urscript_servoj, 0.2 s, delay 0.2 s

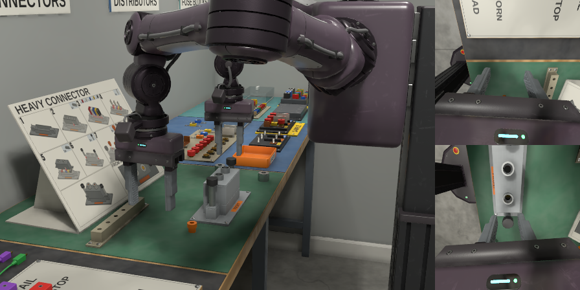R joints 119 23 -110 128 -67 15 98, 334 -53 126, 0 0 -100, 100 8 0, 37. L joints 138 72 -137 126 -82 11 -137, 371 322 132, 0 0 -100, 100 -9 0, 63. Torso joints 739. Base. Camera 11 1108 464, 28 -92 -26, -96 -29 0
servoj([2.0702, 0.4065, -1.9285, 2.2303, -1.1704, 0.2693, 1.7153]) # right
rq_move(169) # right
servoj([2.4161, 1.2579, -2.3834, 2.1965, -1.4390, 0.1924, -2.3853]) # left
rq_move(109) # left
set_torso([0.739])
set_base([0.000, 0.000, 0.0000])

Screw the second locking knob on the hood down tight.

servoj([2.0825, 0.4658, -1.9642, 2.2641, -1.1691, 0.2565, 1.5497]) # right
servoj([2.4158, 1.2580, -2.3839, 2.1956, -1.4390, 0.1918, -2.3861]) # left
